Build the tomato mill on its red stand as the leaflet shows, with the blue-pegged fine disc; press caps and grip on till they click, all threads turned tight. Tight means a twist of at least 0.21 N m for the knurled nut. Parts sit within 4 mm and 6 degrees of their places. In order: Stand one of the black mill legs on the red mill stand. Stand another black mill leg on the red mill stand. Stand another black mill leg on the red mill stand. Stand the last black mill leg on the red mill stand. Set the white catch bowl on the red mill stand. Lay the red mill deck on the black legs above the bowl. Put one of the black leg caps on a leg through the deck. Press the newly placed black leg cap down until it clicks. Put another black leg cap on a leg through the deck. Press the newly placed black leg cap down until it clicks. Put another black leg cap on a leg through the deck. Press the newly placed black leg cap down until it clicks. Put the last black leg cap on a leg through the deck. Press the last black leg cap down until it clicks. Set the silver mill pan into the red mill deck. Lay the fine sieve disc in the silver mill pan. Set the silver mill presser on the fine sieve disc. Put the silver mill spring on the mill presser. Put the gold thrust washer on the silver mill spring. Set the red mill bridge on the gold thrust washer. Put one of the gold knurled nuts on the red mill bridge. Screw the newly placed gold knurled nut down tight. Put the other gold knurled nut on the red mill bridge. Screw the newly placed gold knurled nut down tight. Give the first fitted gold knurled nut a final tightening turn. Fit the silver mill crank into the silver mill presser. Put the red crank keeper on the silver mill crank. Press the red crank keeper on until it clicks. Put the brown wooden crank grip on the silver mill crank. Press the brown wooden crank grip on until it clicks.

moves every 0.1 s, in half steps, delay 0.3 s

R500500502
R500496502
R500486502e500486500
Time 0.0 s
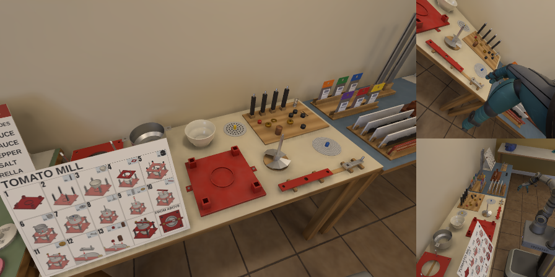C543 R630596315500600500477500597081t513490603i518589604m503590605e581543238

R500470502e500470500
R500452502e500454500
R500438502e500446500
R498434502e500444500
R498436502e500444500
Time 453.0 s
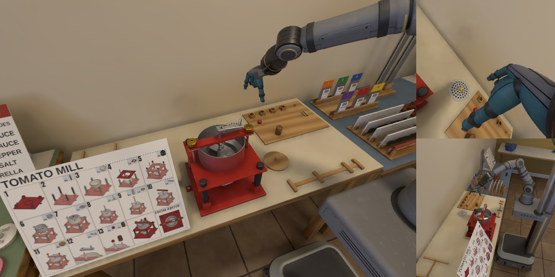C543 R542591405501600501455500589061t513489603i513589604m505536562e620523342

B508461500
B506473500
B504486500
hold
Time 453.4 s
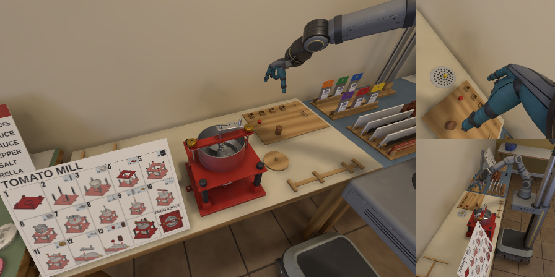C543 R561591415501600501455500590061t513489603i513589604m505536562e639523353

hold
hold
hold
R501502503t500502501
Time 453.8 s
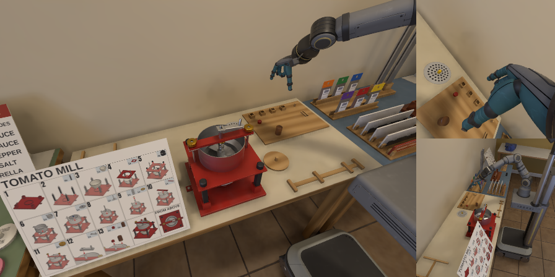C543 R564591417501600501455500589061t513489603i513589604m505536562e642523355

R499518508t500511501i500495501
R495538515500498500500t500516501i500489501
R490566528500496500500t500511501i500486501
R487590538499494502500t500508500i499487500
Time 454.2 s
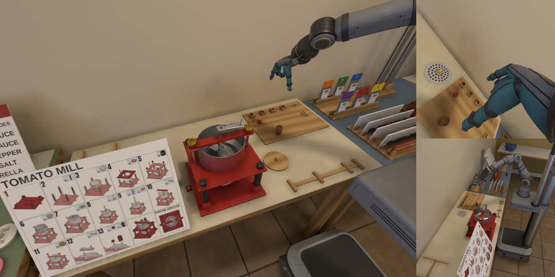C543 R563592417501600501455500590058t513492604i513588604m505536562e642524355

R484608545499492502500i499487500
R484618547499492502500t500502498i500494500
R483622549499492502500t500506499i500495500e468578556
R485622550499492502500t500502500i500496500e469584553
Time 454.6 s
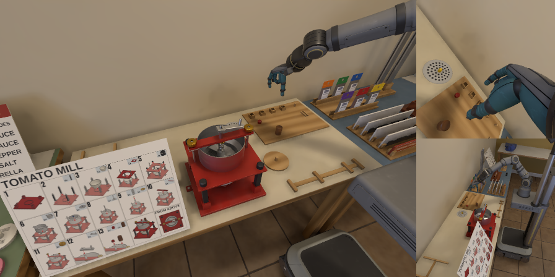C543 R562604423501600501453500588036t513505605i512571605m505536562e638530361

R484624552t501513499i502484498m500500498e468592550
R483622549499492502500t500503500i500499500m500501500
R485612548t500507500i500496500
R486598542502494501500t500499500i499507501m500500501
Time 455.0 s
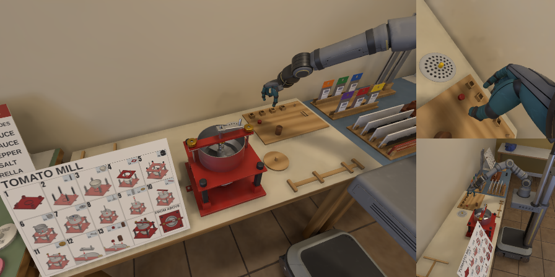C543 R559623430500600500449500586027t513510604i513562605m505536562e634542370

R491578533502496501500t500499500
R492558523502496501500
R497534516i500502500
R499516508
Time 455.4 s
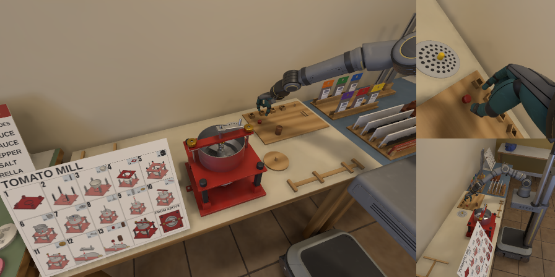C543 R557640437501600500447501585023t513514604i513564605m505537562e629556375

hold
hold
hold
R500516500t500503500i500497500
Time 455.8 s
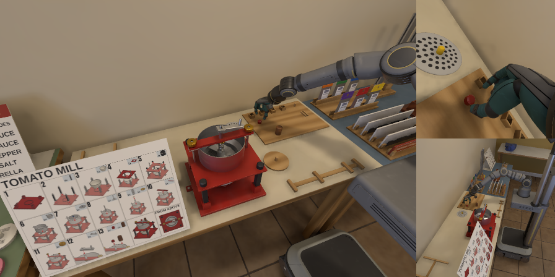C543 R556644439500600500446500584025t513513604i513565605m505537562e628561376

R500530500t500505500i500495500
R501540498t500505500i500495500
R502538501t500505500i500495500
R503530499t500504500i500494500
R502520501t500504500i500494500
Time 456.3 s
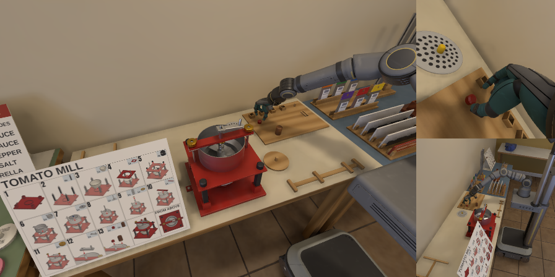C543 R556647439500600500446500584021t513516604i513562605m505536562e627563376

Rt500504500i500494500
Rt500504500i500494500
Rt499504500i500494500
Rt499502500
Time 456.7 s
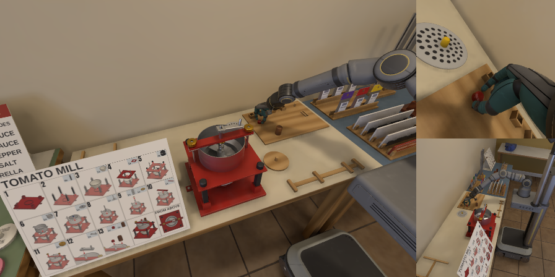C543 R556652439500600500446500584013t513521604i513556606m505536562e625565376

Rt500503499i501495498
Rt501508498i501492497m500500498
Rt502512497i502490496m500500497
hold
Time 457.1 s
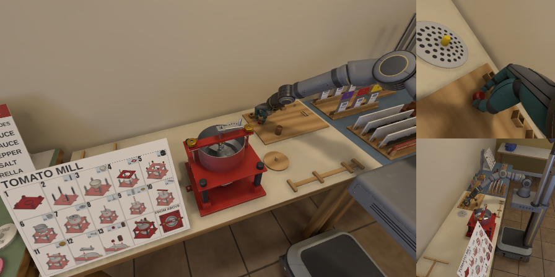C543 R556652439500600500446500584009t512523605i513552606m505536562e625565376

Rt502512497i502490497m500500497
Rm500500497
R501490498i501490497
R498476495499498502500
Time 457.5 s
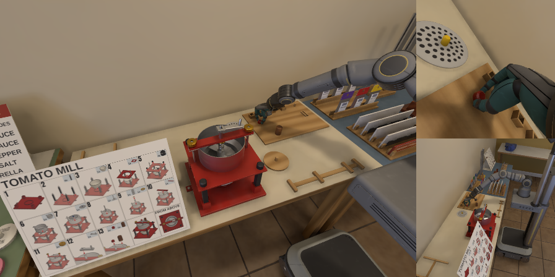C543 R556652439500600500446500584008t513523605i513551605m505537560e625565376

R492454487m500500497
R486430474500494500500e515452495
R475410455500492500500
R462402434500488500500m500500498
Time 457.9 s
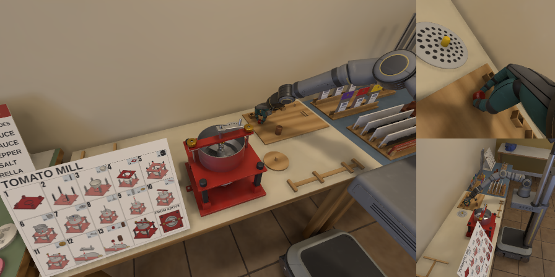C543 R556650438500600500446500584008t513524604i513551605m505537557e626563376

R451400415498484499500
R444406404499482497500
R442408399499480497500
R441410397498480499500
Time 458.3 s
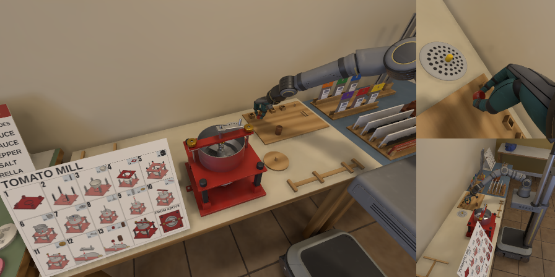C543 R551637431500600500442500581008t513524604i513551605m505537554e627552373

R441410397498480499500
R439410396498480499500e493460470
R439410396500480500500e489466471
R441410397498482499500e487470470
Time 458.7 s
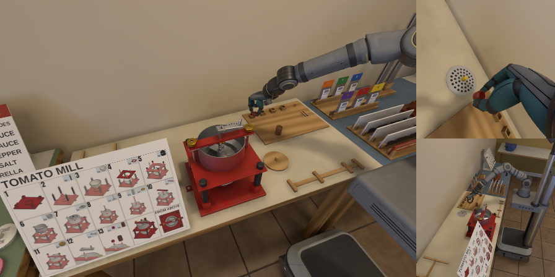C543 R541622416500600500434500575008t513524604i513551605m505537553e626543368

R441410397498482499500e483472469
R441410395498480499500e479478469
R441410397500480500500e474482470
R439412394500480500500
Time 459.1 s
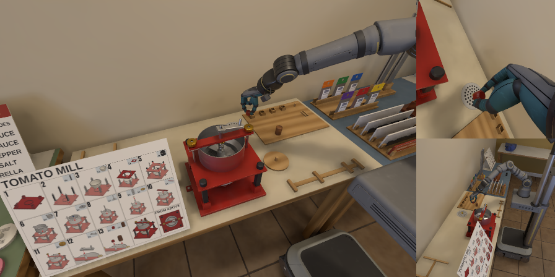C543 R531609400501600500426501568008t513524604i513551605m505537553e624537363

R439414396500480500500
R438420392498480499500
R438434392498480499500
R439450394498480499500
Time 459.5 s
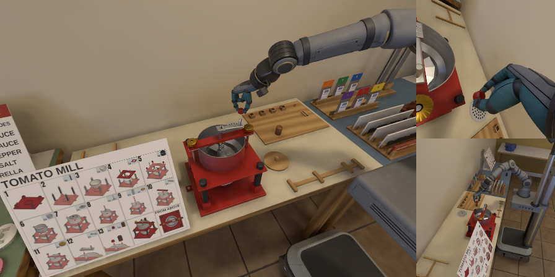C543 R521595384501600500420501559008t513524604i513551605m505537553e620535358

R446470407500482500500
R458484426500486500500
R471492450
hold
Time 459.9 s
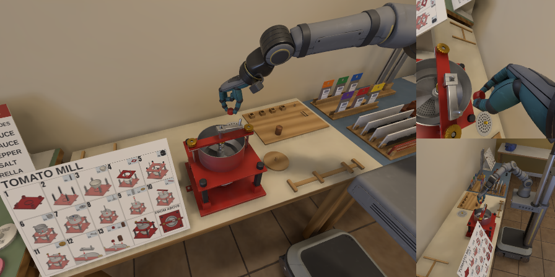C543 R511585367502600499414502550008t513524604i513551605m505537553e612536352

hold
hold
hold
R499508502499498497500
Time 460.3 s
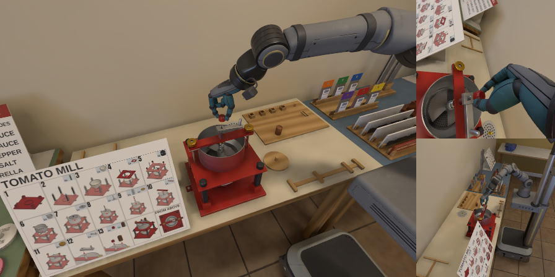C543 R506583359502600499411502546008t513524604i513551605m505537553e608537349

R497518501498498495500
R497524503
R497524501
R499520502
R501516503
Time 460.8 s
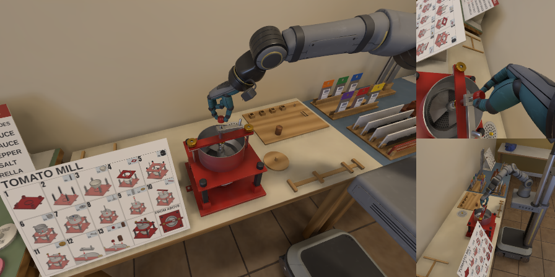C543 R505585359503600499411504545008t513524604i513551605m505537553e607538350

R502514501
R502512501
hold
hold
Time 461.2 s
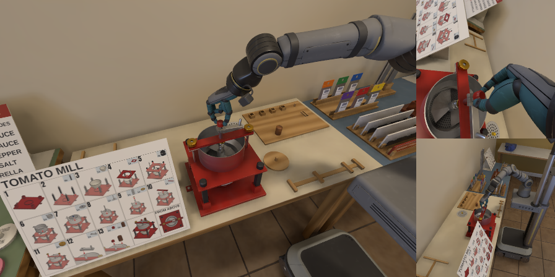C543 R505588359504600498411504545008t513524604i513551605m505537553e606539350

hold
hold
R502498501t501506499i501495499
R502496501t500499500i500499500
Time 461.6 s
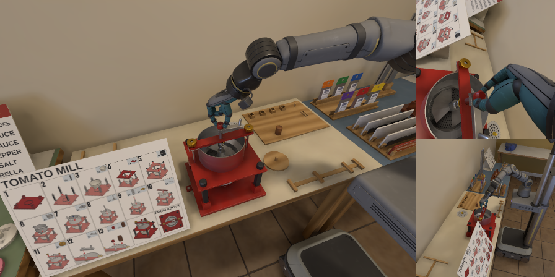C543 R505590359504600498411504545008t513524604i513551605m505537553e606539350

Ri500501500
Rt500498500i500501500
Rt500498500i500502500
Rt500497500i500503500
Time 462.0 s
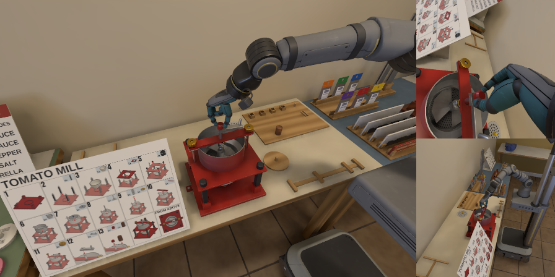C543 R505590359504600498411504545009t513523605i513552606m505537553e606539350

Rt500494500i500508500m500500503
Rt500496500
Rm500500505
R503490503m500500505
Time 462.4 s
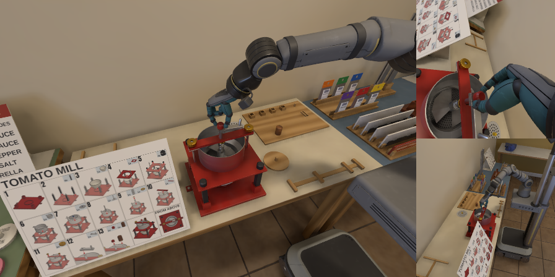C543 R505589359504600498411504545013t513520605i513555606m505537553e606539350

R504478501m500500505
R504470501m500500504
R501470503m500500502
R486480510501500503500m500500501
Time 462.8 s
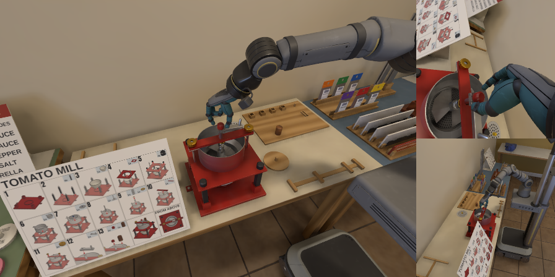C543 R505589359504600498411504545019t513517605i513561606m505536559e607539350

R467494520504500508500
R465508522503500510500
R476518515e486524504
R491520507e495514509
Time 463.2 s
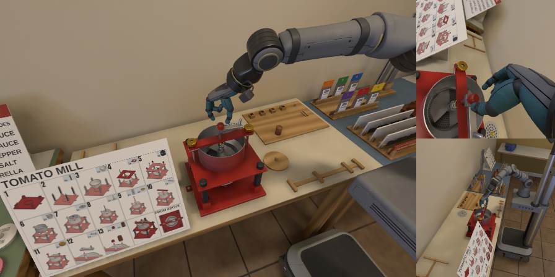C543 R504585360504600498411504545020t513517605i513561606m505536562e605540349

R499520502
R502518501
R502520501
R501520503
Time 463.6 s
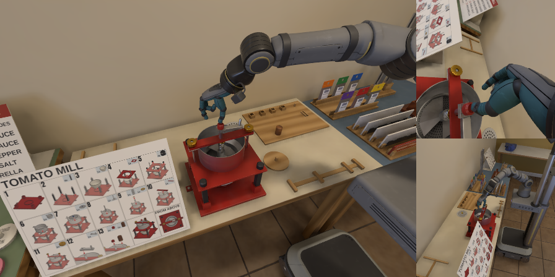C543 R500587362500600500411500545020t513517605i513561606m505536562e603543349

hold
hold
R499496504t500498501i500501500
R502474505t500491501i500507500
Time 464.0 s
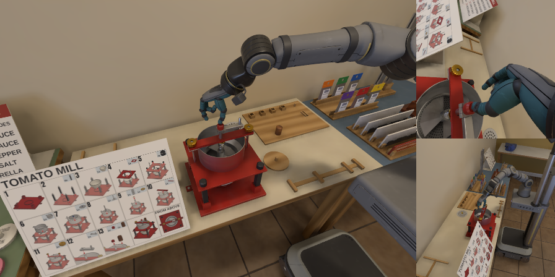C543 R500587362500600499411500545018t513518604i513561606m505536562e603543350

R516456516t500487500i500509499
R536446530
R565460550t500496500i500503500
R586486568t500501500
R596522578e592464551
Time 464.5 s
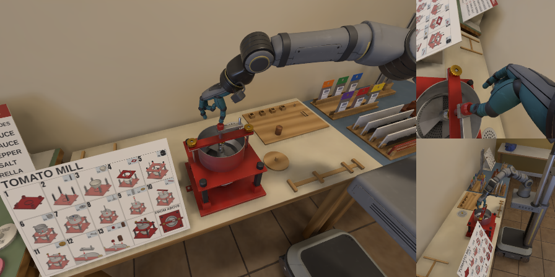C543 R501584363500600500411500545031t513509605i513568605m505536562e605541350

R599552579e590476551
R598576579e583486546
R594586575e577492540
R594588575e570496535
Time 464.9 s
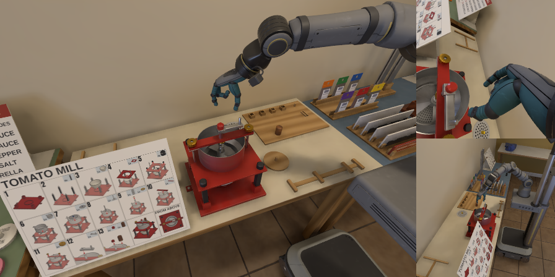C543 R514583373499600500411499545033t513508604i513570606m505536562e619534357

R594588575e567502534
R594588575e563508532
R594590575e559514531
R594590575e555520530
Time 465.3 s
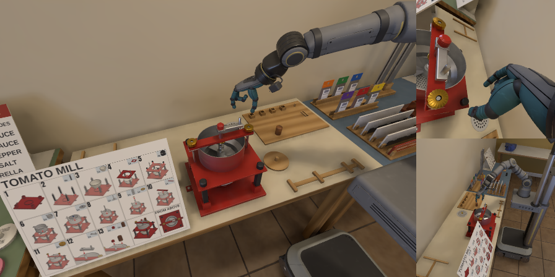C543 R528596384499600500411499545032t513508604i513570606m505536562e631533362

R593590575e553524531
R593590575e552530533
R593590575e552536533
R594590575e554544534
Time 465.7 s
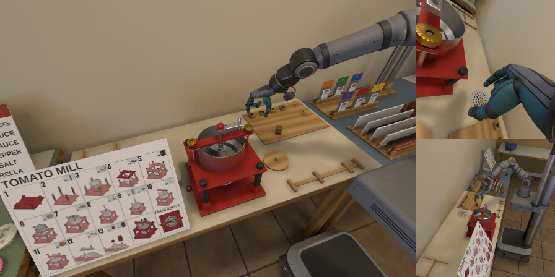C543 R543610396499600500411500545032t513508604i513570606m505536562e640536367

R593590573e554552534
R586584568
R578576561
R563560550
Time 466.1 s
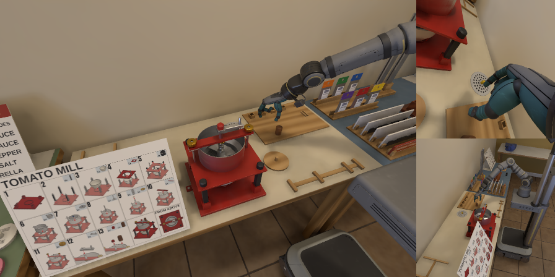C543 R558624407500600500411500545032t513508604i513570606m505536562e648542372

R548544538
R530526523
hold
hold
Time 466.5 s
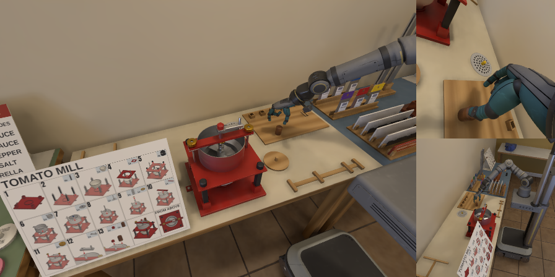C543 R570636416500600500411500545032t513508604i513570606m505536562e655550376

hold
hold
R503516499t500503500i500498500
R503532497501500498500t500505500i500496500
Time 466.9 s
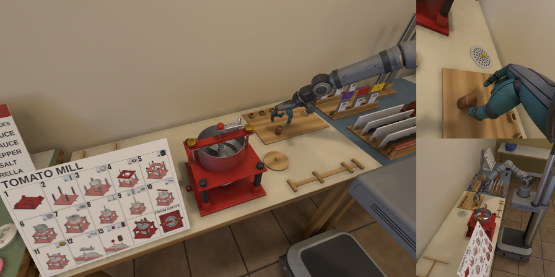C543 R573638418500600500411500545032t513508604i513570606m505536562e656551376

R503542497t500505500
R503538499t500505500i500495500
R502528501t500504500i500495500
R502518501t500504500i500494500
R500510500t500504500i500494500
